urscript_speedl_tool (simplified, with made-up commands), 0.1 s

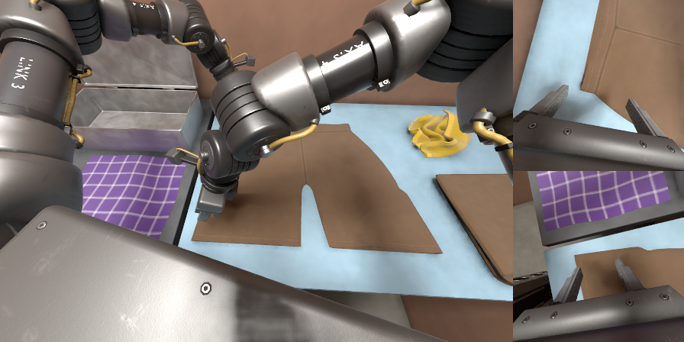R -122 408 196, -39 92 2, 6 0 100, 60. L -35 408 563, 43 90 -3, -6 0 -100, 105. Base. Head 17 54. Camera 1349, 0 81 58, 100 0 0

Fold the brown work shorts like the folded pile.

right: speedl(in_tool([-0.013, -0.026, 0.081, 0.00, 0.00, 0.00]), a=5)
right: rq_move(116)
left: speedl(in_tool([-0.015, 0.020, 0.090, 0.04, -0.04, -0.08]), a=5)
left: rq_move(42)
set_base([0.000, 0.000, 0.00])
set_head([0.00, 0.00])
